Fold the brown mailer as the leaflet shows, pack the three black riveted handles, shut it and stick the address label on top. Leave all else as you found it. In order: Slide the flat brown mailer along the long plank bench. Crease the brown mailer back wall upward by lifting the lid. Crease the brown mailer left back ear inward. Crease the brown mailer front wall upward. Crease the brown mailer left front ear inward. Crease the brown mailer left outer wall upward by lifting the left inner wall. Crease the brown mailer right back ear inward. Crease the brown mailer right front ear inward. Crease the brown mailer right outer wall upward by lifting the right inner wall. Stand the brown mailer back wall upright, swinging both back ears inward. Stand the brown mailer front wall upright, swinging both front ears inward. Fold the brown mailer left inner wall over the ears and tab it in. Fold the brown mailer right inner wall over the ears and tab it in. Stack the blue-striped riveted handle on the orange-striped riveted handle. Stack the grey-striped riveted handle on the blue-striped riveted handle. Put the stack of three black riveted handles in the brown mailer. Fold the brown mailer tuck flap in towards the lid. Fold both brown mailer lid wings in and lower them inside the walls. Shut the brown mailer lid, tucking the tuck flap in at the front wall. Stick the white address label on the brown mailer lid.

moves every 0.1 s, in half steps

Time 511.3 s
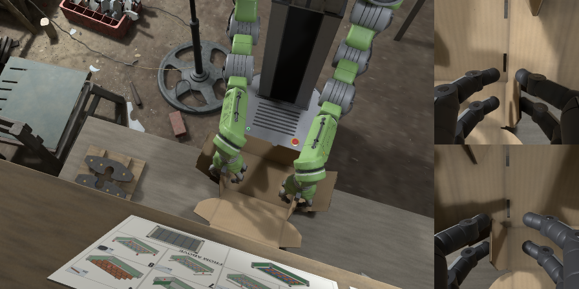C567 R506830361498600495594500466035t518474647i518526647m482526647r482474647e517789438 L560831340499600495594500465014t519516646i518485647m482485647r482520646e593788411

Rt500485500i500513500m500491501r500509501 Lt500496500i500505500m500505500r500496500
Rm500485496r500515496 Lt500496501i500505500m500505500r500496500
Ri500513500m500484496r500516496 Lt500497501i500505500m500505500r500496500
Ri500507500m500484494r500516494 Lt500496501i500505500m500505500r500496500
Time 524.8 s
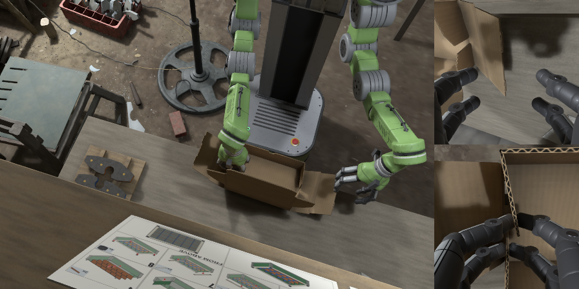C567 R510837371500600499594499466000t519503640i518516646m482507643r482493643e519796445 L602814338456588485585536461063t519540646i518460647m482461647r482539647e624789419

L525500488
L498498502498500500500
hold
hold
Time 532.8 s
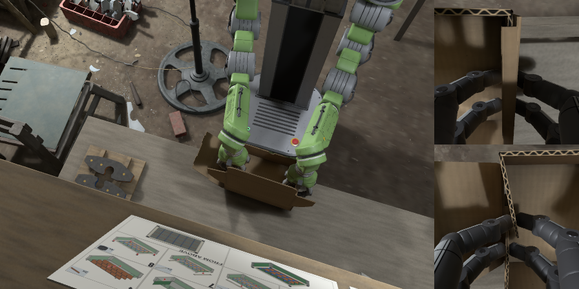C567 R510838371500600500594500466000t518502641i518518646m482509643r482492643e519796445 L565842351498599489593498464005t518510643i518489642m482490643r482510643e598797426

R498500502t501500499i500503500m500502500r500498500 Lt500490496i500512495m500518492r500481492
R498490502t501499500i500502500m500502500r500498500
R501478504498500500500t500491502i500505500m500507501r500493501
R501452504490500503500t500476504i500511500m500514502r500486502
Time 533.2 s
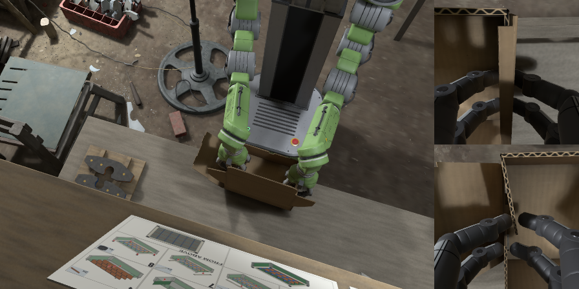C567 R510835371500600499594500466009t519497642i518522646m482513644r482488644e519795445 L565842351497599490593499464004t518509643i518489643m482490644r482510644e599797425

R499426506483500507500t500472505i500516501m500520503r500480503 Lm500519491
R492408511473500510500t500473503i500519500m500523502r500478502
R476406518469500511500t500480502i500517500m500520501r500480501 L498502500
R444430519472498500500i500510500m500512501r500488501e478490542 L494502487e497502494
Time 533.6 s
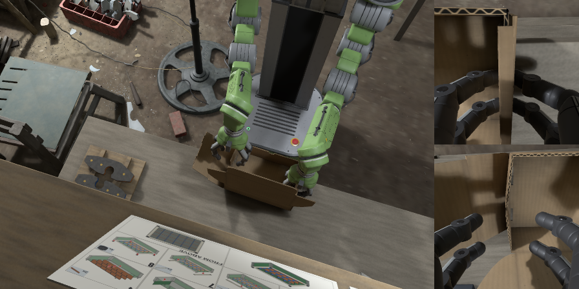C567 R507817373494598479594499466061t519465646i518542647m482537646r482464646e520794452 L565842351496599490593500464004t518509643i518489643m482490644r482509644e599797425

R411460513476496489500t499493500i500503500r500494500 L490502471500498500500e488492472
R389492503481494481500t499497500i500499500e468500513 L484502458500496500500e484486458
R384510497484494476500i500497500r500499500 L483502452500494500500
R382516496488492472500i500497500 L485502456500494500500
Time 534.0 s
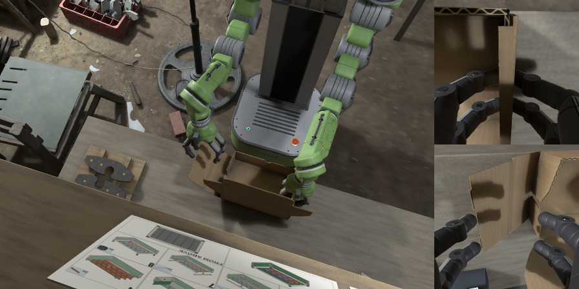C567 R484815373509594467594481471066t518460646i518542647m482540647r482460646e509793457 L561842342497599490594500466004t518509643i518489643m482489644r482509644e596794418

R384518497488492472500 L491502467
R384516497486494474500 L495502483
R393514498486494476500e417494486 Le497496492
R433508500492496485500
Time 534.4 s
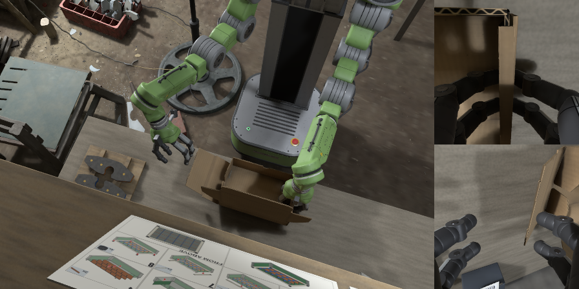C567 R462819373529587460590461479065t518460646i518541647m482540647r482460647e491790455 L560842338497599490594499467004t518509643i518489643m482490644r482509644e594792414

R476502502
hold
R506498501
R506498501500500500500
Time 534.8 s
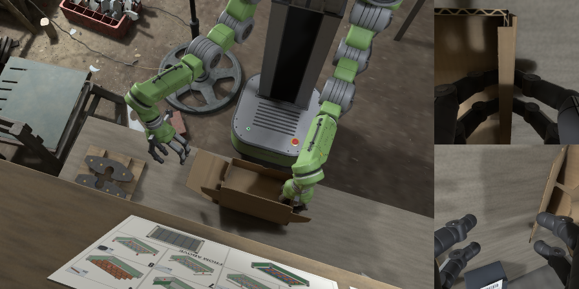C567 R461819373529587459589460479065t518460646i518540647m482540647r482460647e489790455 L560842338497599490594500467004t518509643i518489643m482489644r482509644e594792414

hold
R500516502506500497500
R498548500514500496500
R496572501519500495500
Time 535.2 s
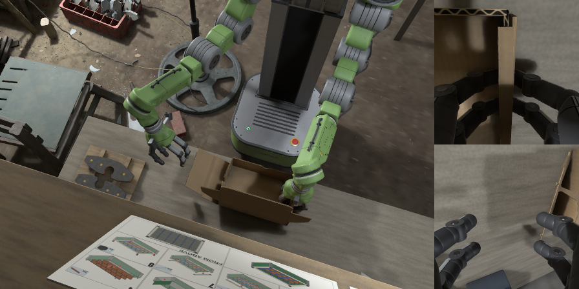C567 R460825373531588465588459477065t518460646i518540647m482540647r482460647e488790453 L560842338497599490594500467004t518509643i518489643m482489644r482509644e594792414

R494578501523500492500
R506558499519500491500
R525524492513500492500
R545490487505500493500
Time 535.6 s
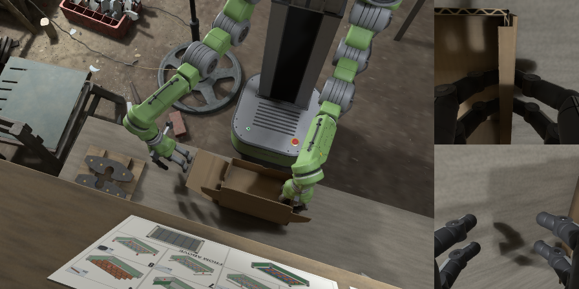C567 R463835372537590476586457472065t518460646i518540647m482540647r482460647e486789448 L560842338497599490594499467004t518509643i518489643m482490644r482509644e594792414

R552466484501502492500
R558462485499500492500
R560462483497500494500 Lt500492497m500520490
R564468482
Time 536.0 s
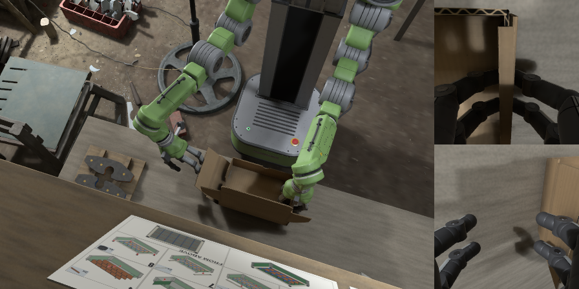C567 R475828368541588475584453472064t518460646i518540647m482540647r482460647e490787448 L560842338497599490594500467004t518509644i518489643m482490644r482509644e594792414

R564470480499500496500
R564476480499500496500
R562484481499500494500
R558492483497500490500
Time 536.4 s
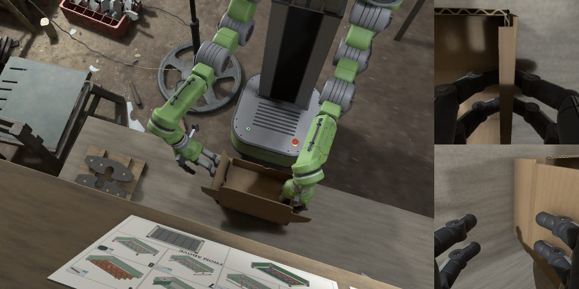C567 R487824363544586474582450472064t518460646i518540647m482540647r482460647e496785446 L560842338497599490594500467004t518509644i518489643m482490644r482509644e594791414

R554500484494500485500
R551506486493500479500
R549510487492500475500
R547514487492500475500
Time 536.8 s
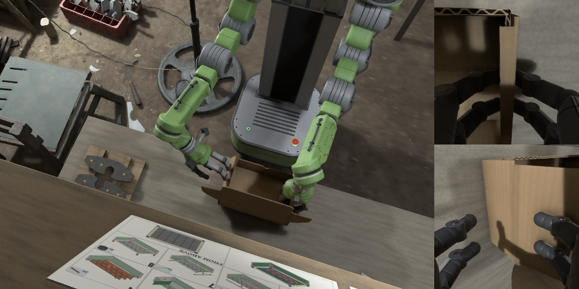C567 R498825360556577470573437475061t518460646i518537646m482540647r482460647e498788447 L560842338497599490594499467004t518509644i518489643m482490644r482509644e594791414

R545518487493500479500
R545516487497500490500i500505501
R543510487501500506500i500507501
R533506491502500512500i500507501
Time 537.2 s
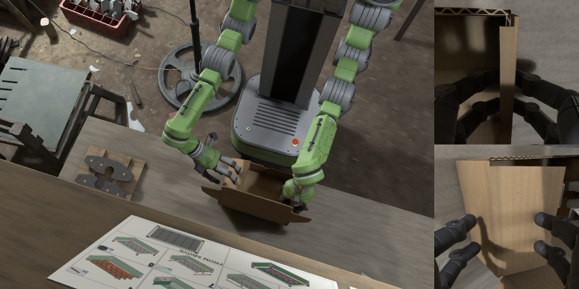C567 R506827357559574469571434477063t518460646i518539646m482540647r482460647e500791446 L560842338497599490594499467004t518509644i518489643m482490644r482509644e594791414

hold
Ri500503501
R500498500500500502500
hold
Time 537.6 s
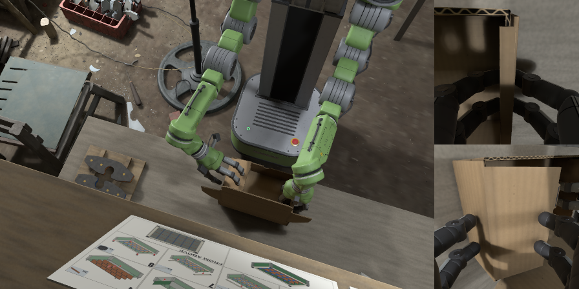C567 R507828357558576470572435476067t518460646i518543647m482540647r482460647e502792446 L560842338497599490594499467004t518509644i518489643m482490644r482509644e594791414

hold
R506506501504502516500t500501500i500501500m500499500r500501500
R512510498511502531500t500505500i500496500m500495500r500505500
R514512498512500539500i500496499
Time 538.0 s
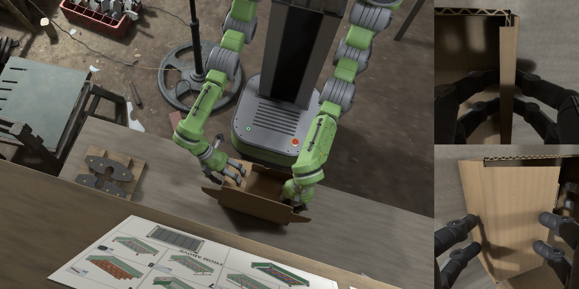C567 R508829356547584473580447473064t518463646i518542647m482538647r482462647e504791445 L560842338497599490594499467004t518509644i518489643m482490644r482509644e594791414

R512512498512500539500t500505500i500495500m500495500r500505500
R508514499514500538500t500505500i500495500m500495500r500505500
R506514499514500538500t500505500i500495500m500495500r500505500
R506514501512500539500t500505500i500495500m500495500r500505500
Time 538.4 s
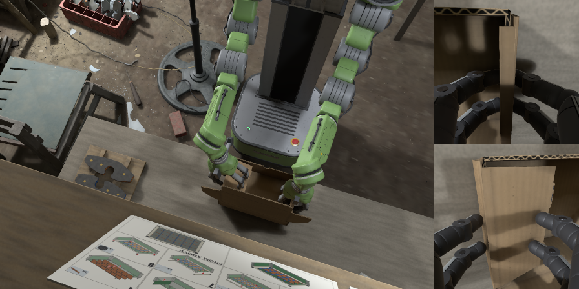C567 R508833356522596482591473469055t518468646i518539647m482533647r482468647e511789442 L560842338497599490594499467004t518509644i518489643m482490644r482509644e594791414

R506514501512500539500t500499500i500495500m500494500r500505500
R504514501511500535500i500495500m500494500r500505500
R504516501511500531500t501500500i500499500m500499500r500501500
R502516502508500525500t500508499i500492499m500491498r500509498
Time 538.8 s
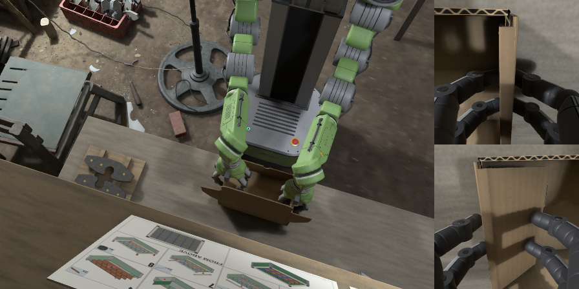C567 R509835356499599489595497468051t518468646i518535647m482530647r482471647e518789439 L560842338497599490594500467004t518509644i518489643m482490644r482509644e594791414

R500516502507500519500t500508499r500508498
R498516502504500516500
R498516502504500514500t500503499i500495499m500493498r500507498
R498514502504500514500t500503499i500495499m500493498r500508498
